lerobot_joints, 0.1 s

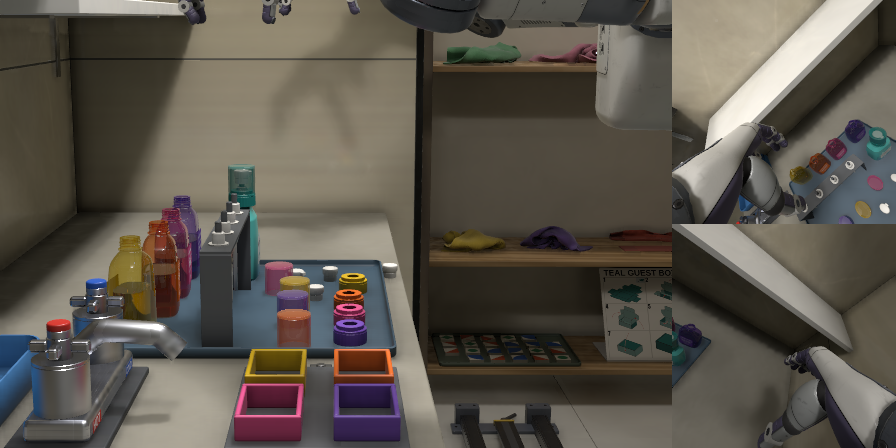R joints 83 50 -49 105 -115 100 -137, 568 -257 394, 0 0 -100, 100 0 0, 96, tips 15 -12 123, 21 106 124, 4 106 125, -13 107 122, -28 104 102. L joints 89 46 -60 102 65 -96 48, 589 213 383, 0 0 -100, -100 1 0, 74, tips 15 -2 124, 24 -90 125, 6 -93 125, -10 -40 66, -21 -39 60. Torso joints 717. Base. Camera 244 1483 377, 16 -97 -19, -99 -17 0
{"right_j1.pos": 83.1, "right_j2.pos": 50.0, "right_j3.pos": -49.4, "right_j4.pos": 105.2, "right_j5.pos": -114.8, "right_j6.pos": 100.4, "right_j7.pos": -136.9, "right_grip.pos": 100, "right_thumb_x.pos": 15.0, "right_thumb_y.pos": -12.0, "right_thumb_z.pos": 123.1, "right_index_x.pos": 21.1, "right_index_y.pos": 105.6, "right_index_z.pos": 124.2, "right_middle_x.pos": 4.0, "right_middle_y.pos": 106.3, "right_middle_z.pos": 125.3, "right_ring_x.pos": -12.5, "right_ring_y.pos": 106.7, "right_ring_z.pos": 121.6, "right_little_x.pos": -28.1, "right_little_y.pos": 104.4, "right_little_z.pos": 102.2, "left_j1.pos": 89.1, "left_j2.pos": 45.5, "left_j3.pos": -60.1, "left_j4.pos": 102.4, "left_j5.pos": 65.3, "left_j6.pos": -95.9, "left_j7.pos": 48.3, "left_grip.pos": 77, "left_thumb_x.pos": 15.1, "left_thumb_y.pos": -1.8, "left_thumb_z.pos": 124.5, "left_index_x.pos": 23.7, "left_index_y.pos": -89.6, "left_index_z.pos": 125.4, "left_middle_x.pos": 5.9, "left_middle_y.pos": -92.7, "left_middle_z.pos": 125.4, "left_ring_x.pos": -9.7, "left_ring_y.pos": -39.8, "left_ring_z.pos": 66.2, "left_little_x.pos": -21.4, "left_little_y.pos": -38.9, "left_little_z.pos": 59.9, "t1.pos": 716.5, "forward.pos": 0.0, "left.pos": 0.0, "turn_left.pos": 0.0}

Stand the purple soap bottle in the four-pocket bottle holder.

{"right_j1.pos": 83.1, "right_j2.pos": 50.0, "right_j3.pos": -49.4, "right_j4.pos": 105.2, "right_j5.pos": -114.8, "right_j6.pos": 100.4, "right_j7.pos": -137.0, "right_grip.pos": 100, "right_thumb_x.pos": 14.9, "right_thumb_y.pos": -12.0, "right_thumb_z.pos": 123.1, "right_index_x.pos": 21.1, "right_index_y.pos": 105.6, "right_index_z.pos": 124.2, "right_middle_x.pos": 3.9, "right_middle_y.pos": 106.3, "right_middle_z.pos": 125.3, "right_ring_x.pos": -12.6, "right_ring_y.pos": 106.7, "right_ring_z.pos": 121.6, "right_little_x.pos": -28.2, "right_little_y.pos": 104.3, "right_little_z.pos": 102.2, "left_j1.pos": 85.1, "left_j2.pos": 40.8, "left_j3.pos": -63.1, "left_j4.pos": 99.7, "left_j5.pos": 59.7, "left_j6.pos": -91.3, "left_j7.pos": 50.0, "left_grip.pos": 54, "left_thumb_x.pos": 15.1, "left_thumb_y.pos": -13.9, "left_thumb_z.pos": 124.5, "left_index_x.pos": 23.7, "left_index_y.pos": -77.2, "left_index_z.pos": 125.4, "left_middle_x.pos": 5.9, "left_middle_y.pos": -80.4, "left_middle_z.pos": 125.3, "left_ring_x.pos": -9.8, "left_ring_y.pos": -39.8, "left_ring_z.pos": 66.1, "left_little_x.pos": -21.3, "left_little_y.pos": -38.9, "left_little_z.pos": 59.8, "t1.pos": 716.5, "forward.pos": 0.0, "left.pos": -0.1, "turn_left.pos": 0.0}
